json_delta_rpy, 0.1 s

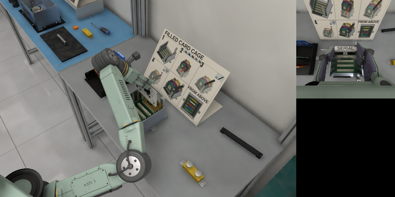R 818 -78 241, 60 -25 -76, -39 -92 0, 61. Base. Camera 174 -461 989, 57 32 -76, 48 -87 0

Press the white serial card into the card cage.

{"arm": {"position": {"x": 0.3, "y": 0.3, "z": -1.0}, "grip": 0.42}}
